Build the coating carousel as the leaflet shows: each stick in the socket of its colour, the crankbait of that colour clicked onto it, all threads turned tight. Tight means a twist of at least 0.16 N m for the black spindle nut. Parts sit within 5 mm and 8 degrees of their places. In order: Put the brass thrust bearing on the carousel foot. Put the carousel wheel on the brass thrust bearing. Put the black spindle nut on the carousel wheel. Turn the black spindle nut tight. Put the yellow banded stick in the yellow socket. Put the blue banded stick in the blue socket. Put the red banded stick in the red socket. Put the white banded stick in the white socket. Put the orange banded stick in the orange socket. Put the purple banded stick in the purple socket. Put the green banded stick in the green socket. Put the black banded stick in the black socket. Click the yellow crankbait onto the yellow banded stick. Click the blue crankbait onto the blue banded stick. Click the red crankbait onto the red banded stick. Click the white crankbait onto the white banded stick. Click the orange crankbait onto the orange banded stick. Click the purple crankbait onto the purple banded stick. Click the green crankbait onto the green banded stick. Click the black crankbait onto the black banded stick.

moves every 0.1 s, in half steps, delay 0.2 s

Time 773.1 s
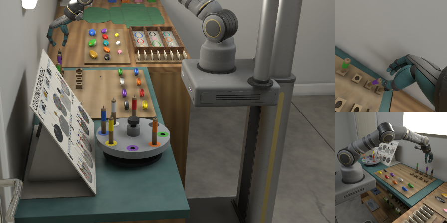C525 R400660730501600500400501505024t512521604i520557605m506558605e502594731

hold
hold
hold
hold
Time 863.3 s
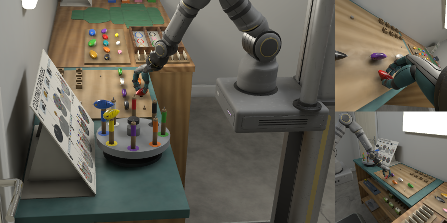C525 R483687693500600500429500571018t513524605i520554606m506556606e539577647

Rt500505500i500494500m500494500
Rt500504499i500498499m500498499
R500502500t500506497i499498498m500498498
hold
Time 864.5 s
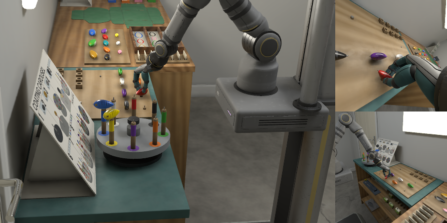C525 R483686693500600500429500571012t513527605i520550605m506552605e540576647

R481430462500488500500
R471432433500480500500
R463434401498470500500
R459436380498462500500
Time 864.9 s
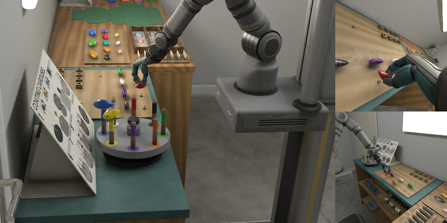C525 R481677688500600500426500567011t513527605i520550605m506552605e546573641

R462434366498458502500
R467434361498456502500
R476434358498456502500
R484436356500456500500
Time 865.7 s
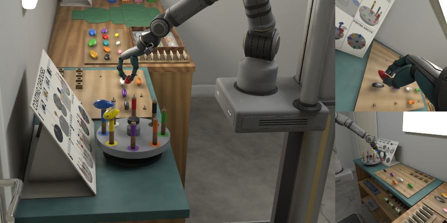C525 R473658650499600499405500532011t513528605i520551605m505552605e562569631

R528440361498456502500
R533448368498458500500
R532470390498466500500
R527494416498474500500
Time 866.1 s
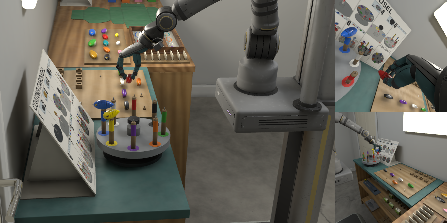C525 R477648625498600498400499507011t513528604i520551606m505552605e573566632

R519518447498484500500
R510534471
R504532489
R500520498500498500500
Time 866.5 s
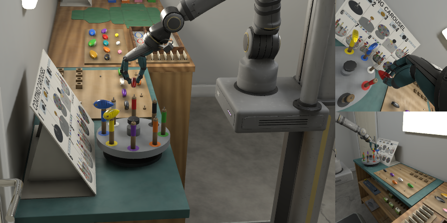C525 R480648614499600498400499495011t513528604i520551606m505552605e575566632

hold
hold
hold
hold
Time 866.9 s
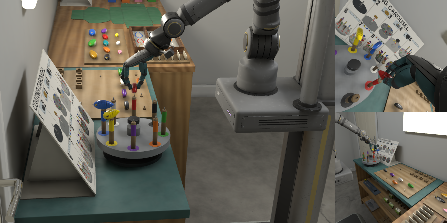C525 R481651614499600498400499495011t513528604i520551606m505552605e574566632

hold
R498502500498500500500
R498504500496498497500
R498508498
R498508500
R498510500498498498500t500505499i499496499
R498510502
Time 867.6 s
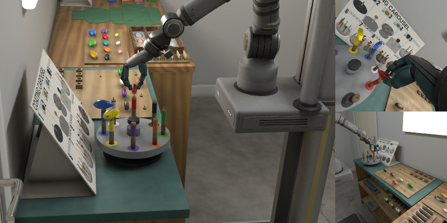C525 R480652613500600496400500494011t513528604i520551606m505552605e573566632

R498510502
R500510502
R500508502
hold
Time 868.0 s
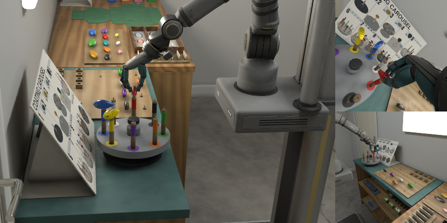C525 R480653613501600496400500493011t513527605i520550606m505552605e572566632

hold
hold
hold
hold
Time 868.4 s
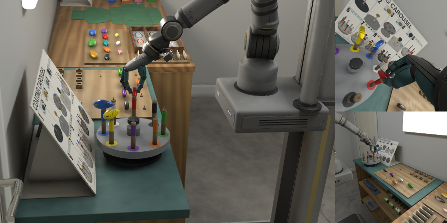C525 R480654613501600496400500493011t513527605i520550606m505552605e571566632

R500500502500504500500t500511497i499495498m500496498
R500502502500508500500t501518494i499492497m500492497
R500502502500510500500t502522491i498489496m500490496
R500504502
R500506502m499489495
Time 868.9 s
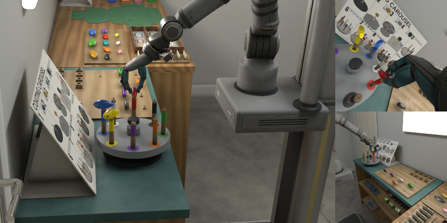C525 R480654613501600496400500495009t512529604i520550605m505552605e572566632

R500508502
R500512502500500500500t502520492i499489496
R500514502
R500518502
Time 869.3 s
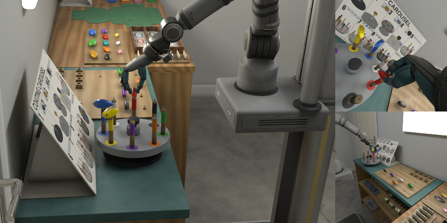C525 R480655613500600496400500498008t513530604i519550605m505552605e572567630

R500522500
R500524500
R500526500
hold
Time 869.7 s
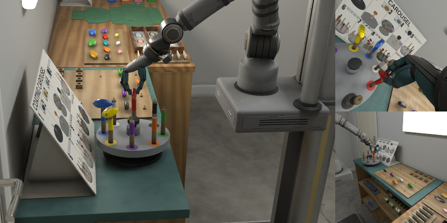C525 R480656613500600496400500498009t513529604i521550605m505552605e571567630

hold
hold
hold
R504514501t502519493i498490496m500490496
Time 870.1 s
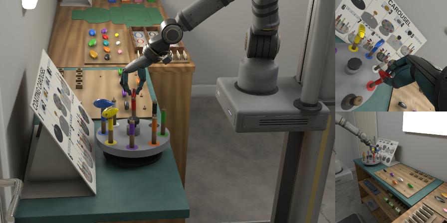C525 R480656613500600495400499498009t513529604i521549605m505552605e571567630

R504506501t502515495i498492497m500492497
R504500501502502498500t501512496i498494498m500494498
R504498501500504498500t501508498i499496499m500496499
R502496500500508500500t500503499i500498499m500498499
R502496500500508500500t500499500i501500500m500500499
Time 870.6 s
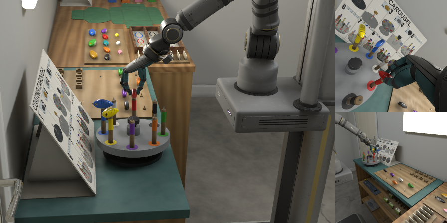C525 R480655613500600496400500498009t513529604i520550605m505552605e572567629

R502496500i500501500m500501500
Rt500499500i500502500m500502500
R500498502500502500500t500498500i500503500m500503500
R499500504
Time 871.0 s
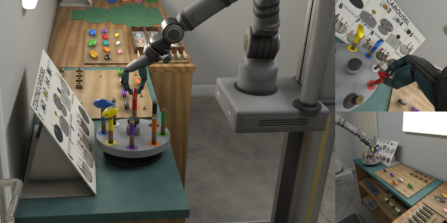C525 R481655613500600496400500502013t513527604i521551605m505553605e574568628

R494502519500500502500t500492500i500508500m500507500
R490506541500498502500t500488500i500513500m500512500
R483512574499496506500t500483500i500517500m500516500
R478518600499494506500t500481500i499519500m500518500
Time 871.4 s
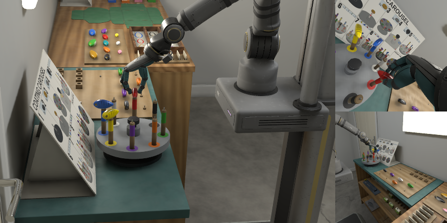C525 R481655614500600496400500502022t512522604i521556605m505558605e573567629

R477518602500492508500t500480500i499519500m500519500
R480514588t500485500m500513500
R483510572501494506500i500508500
R485508564499496506500
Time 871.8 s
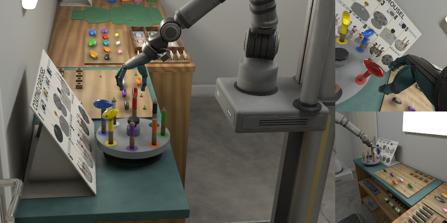C525 R478657626498600496400498500059t512504605i520576606m505576605e568565637

R485508562499496506500i500501500
R486506560499496506500
R487506556
R487506554501496504500
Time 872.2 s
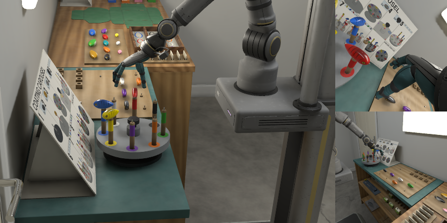C525 R476659636495600495400495497076t512495605i520584606m505583605e564563647

R487508553
R488506551499496504500
R488506551499496504500
R485508566499496506500
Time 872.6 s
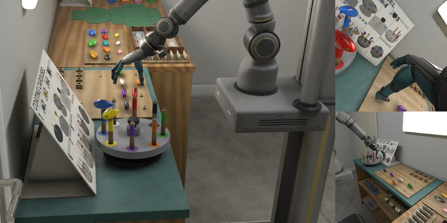C525 R474660644493600496400492495076t512495605i520583606m505583605e561564656

R478512587498494508500
R474516611498494510500
R470516631500492512500
R467518642500490512500
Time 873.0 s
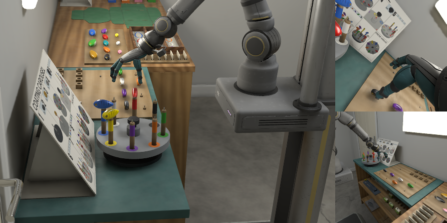C525 R471663656490599496401490492076t512495605i520583606m505583605e559566672

R466520650499490514500
R467524653500490512500
R467526654502490513500
R467526653502490513500
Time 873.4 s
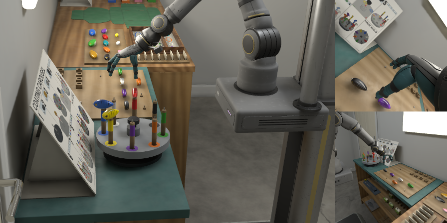C525 R467665673485599495402485487076t512495605i520583606m505583605e559573688

R470528651502492513500
R472530639502492513500e512594574
R477536616502494511500e505586556
R483542584e498574540
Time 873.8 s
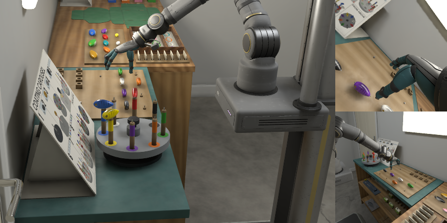C525 R461669699479597494404478481076t512495605i520583606m505583605e563591709

R490548551501498504500e496562530
R495546525
R498534510
hold
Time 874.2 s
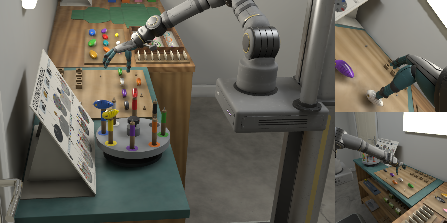C525 R459675712475597494406474479076t512495605i520583606m505583605e563599714

hold
hold
R498500500
hold
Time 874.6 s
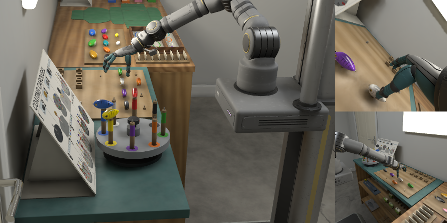C525 R458679713475597494406474478076t512495605i520583606m505583605e562603715

R498504500
R498518500
R498530498
R499538496
R494536491
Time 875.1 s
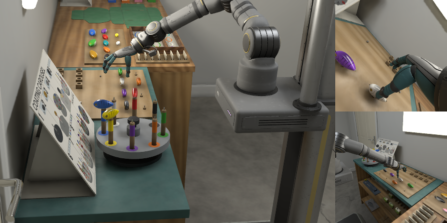C525 R458680713475597494406474478076t512495605i520583606m505583605e562603715

R487524483
R476514477
R464504478
R456502485
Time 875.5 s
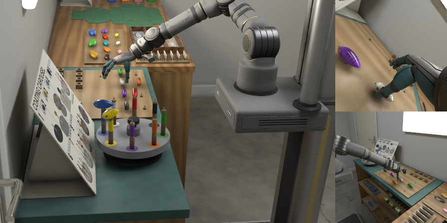C525 R457685711475597494406474479076t512495605i520583606m505583605e560607716

R451500500
R454500515
R463498529
R474498536
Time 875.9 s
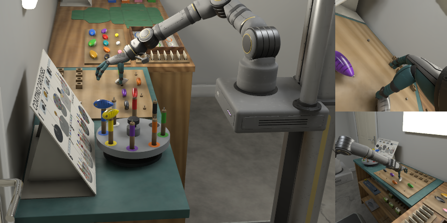C525 R451686710475597494406474478076t512495605i520583606m505583605e555608714

R487500534
R494494527502498500500t500504500i500497500m500496500
R497480514502496498500t500509500i500491500m500490500
R501468504503490496500t500511500i500489500m500488500
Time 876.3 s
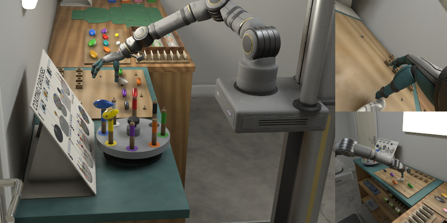C525 R447686715475597494406474478075t512496605i520583606m505583605e551612713

R511468498504480489500t500510500i500490500m500488500
R525476499507470483500t500510500i500490500m500488500
R538486502510462480500t500510500i500490500m500488500
R550494504511458478500t500509500i500490500m500489500
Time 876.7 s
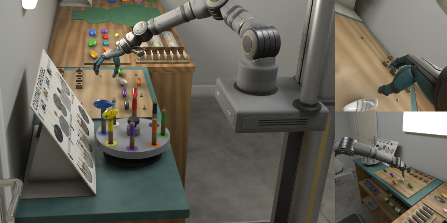C525 R448681716479598494407479470049t513508605i520570606m505569605e551609712

R556498505511456478500t500509500i500495500m500495500
R556502505511458478500t500501500i500496500m500499500
R552502504510460480500t500503499i500496499m500497499
R544502503508468481500i500497500m500499500
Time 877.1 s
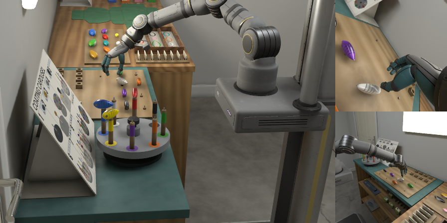C525 R456681717491600497414491449031t513517605i520562606m505560605e550608712

R530500502505478487500t500503500
R516500501t500505500i500498500m500499500
Rt500500501i500499500m500499500
Rt500501500m500499500
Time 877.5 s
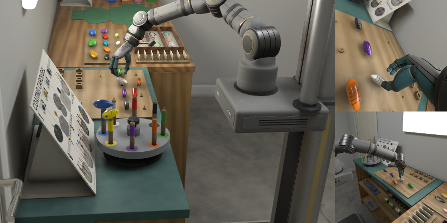C525 R462681717499600500422499437027t513519605i520558606m505558605e550607711

Rm500501500
Rm500501500
hold
hold
R498500498
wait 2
R500504498502490500500
R500506498502480500500
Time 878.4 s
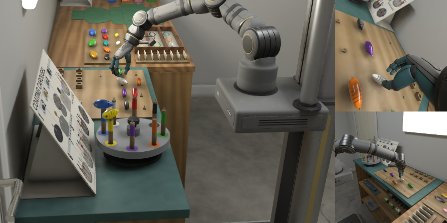C525 R462681717500600500423500437025t513520605i520558606m505558605e550607711

R500510500502472500500
R500514500500472500500
R502524500500478500500
R500534500
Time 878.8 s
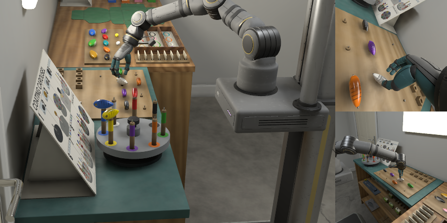C525 R463683717500600500430500428025t513520605i520558606m505558605e548610711

R500530500
hold
hold
Rt500503500i500496500m500497500
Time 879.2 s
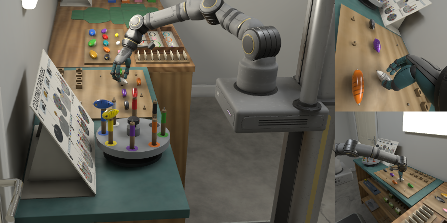C525 R463687717500600500434500424025t513520605i520558606m505558605e546614711

Rt500505500i500494500m500495500
Rt500505500i500494500
Rt500505500i500494500m500495500
Rt500505500i500494500m500495500
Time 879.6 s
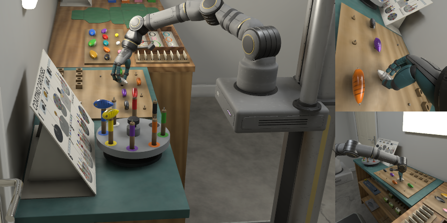C525 R463687717500600500435500424019t513523605i520554606m505555605e546614711

Rt500505500i500494500m500495500
Rt500500499i500499499m500497500
Rt500505498i499497498m500499499
Rt501507498m500499499
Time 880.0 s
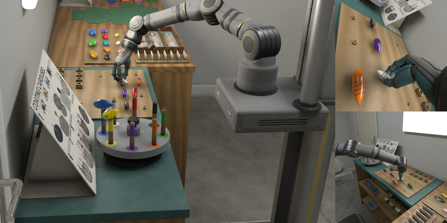C525 R463687717500600500434500424012t513525605i520549606m505551606e546614711

Ri500497499
Rm500498499
hold
Ri499496499
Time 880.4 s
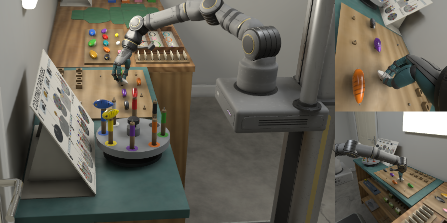C525 R463687717500600500434500424011t513527605i520550605m506551605e546614711

hold
hold
R500492500
R500480498
R499460496
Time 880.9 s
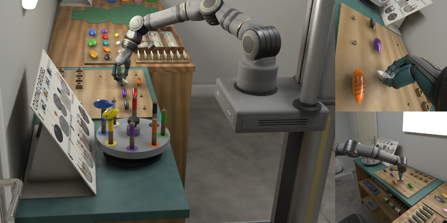C525 R463687717500600500434500424011t513527605i520549605m506551605e546614711

R500442488
R501438465
R502442437
R501448404
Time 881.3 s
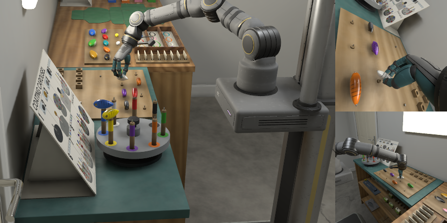C525 R463680716500600500434500425011t513527605i520549605m506551605e547610710

R502452380500502500500
R503454364
R505454356
R505454354
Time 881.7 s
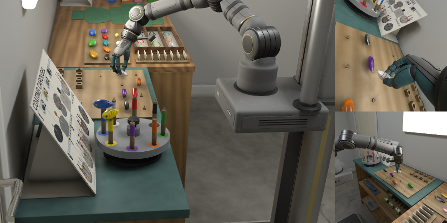C525 R463673700500600501434500425011t513527605i520549605m506551605e550598707

R505454354500502500500
R505454354
R503454352
R503454354498502498500
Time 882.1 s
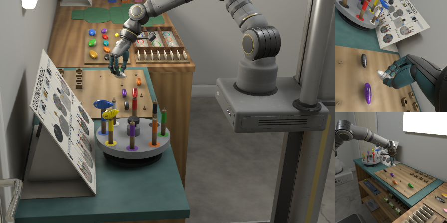C525 R463665678499600501433500426011t513527605i520549605m506551605e551588700

R503454354
R505454354
R505454354500502500500
R505454354
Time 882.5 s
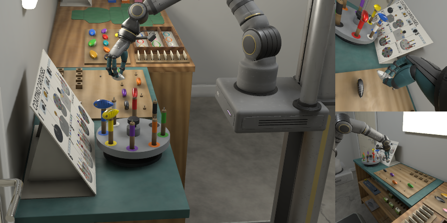C525 R464659655500600501433501426011t513527605i520549605m506551605e549580690

R503454354
R503454354
R503454356498502500500
R504456360
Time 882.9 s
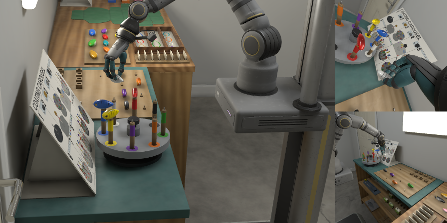C525 R464652633500600501432501427011t513527605i520549605m506551605e548574679

R504462368
R503480393500502502500
R502502419
R502522449
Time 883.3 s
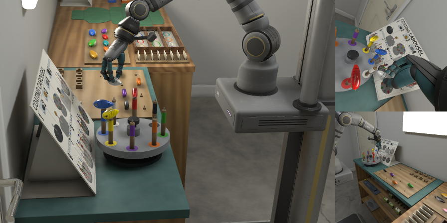C525 R465646615501600501431501427011t513527605i520549605m506551605e546572670

R501534474
R500530488
hold
hold
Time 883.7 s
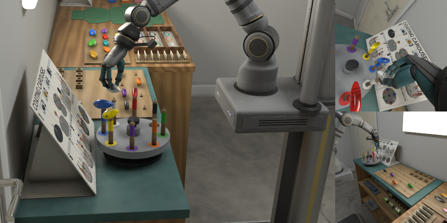C525 R465650606500600501431501428011t513527605i520549605m506551605e543573664

R500502502
hold
hold
hold
hold
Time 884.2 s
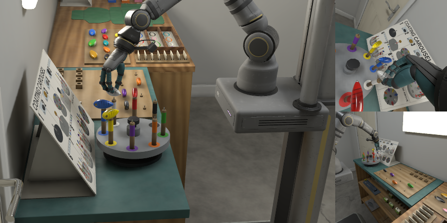C525 R465651606500600501431500428011t513527605i520549605m506551605e543574664

hold
R499498504
hold
hold
R500500502
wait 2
R500500500500506500500
R502504498500514500500
R502506498502518500500
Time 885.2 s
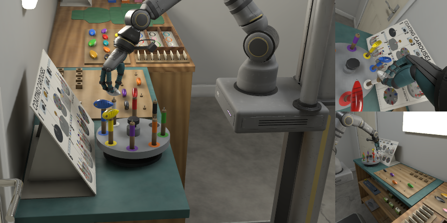C525 R465651607500600501431500428011t513527605i520549605m506551605e543574665

R502508500
R502508500
R500508500
R500510502
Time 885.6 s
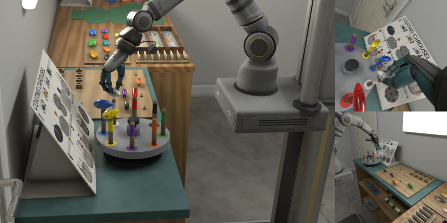C525 R466652606500600502426501433011t513527605i520549605m506551605e544572662

R500510502t502506499i499497500m499497499
R500510502
hold
hold
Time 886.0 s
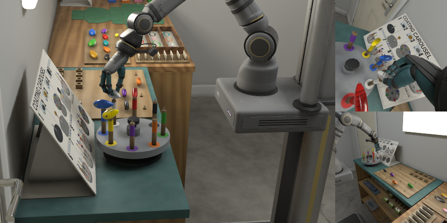C525 R466653606500600502425501434011t513527605i520549606m506551605e544572661

hold
hold
hold
R500500500500492498500t500511496i499494497m500496498
R500500500500486500500t501518493i499490496m500492496
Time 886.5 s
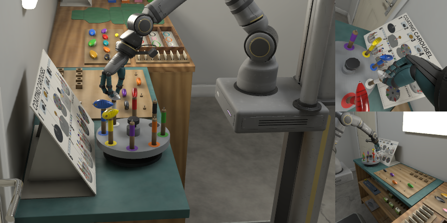C525 R466654606500600502425501434011t514527605i520550606m505551605e544573661

R500500500500486500500t502522491i498488495m500490495
R500502502
R500504500t502521492
R500506502
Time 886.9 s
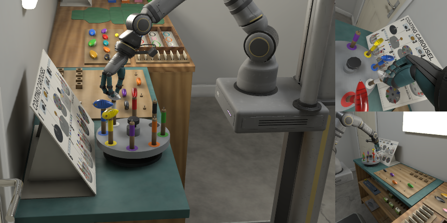C525 R466654606500600502429501430008t513529604i520549606m505550605e543573663

R500510502
R500512502
R500516502
R500520502
